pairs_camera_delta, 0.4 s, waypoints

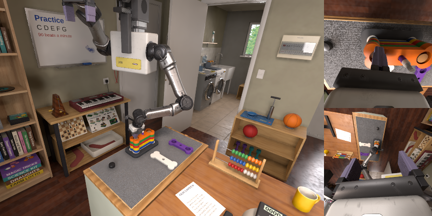R -317 -348 637, -6 92 39, -92 -20 33, 94. L -187 189 1132, -25 79 56, 74 -22 64, 0. Base. Camera 763, 6 -92 -39

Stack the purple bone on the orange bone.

R: position x=+0 y=+0 z=+0 | L: position x=+1 y=-7 z=-4 rotation rx=-2.8 ry=+1.0 rz=-2.7 grip=+37 | base forward=+0 left=+0 turn_left=+0.0
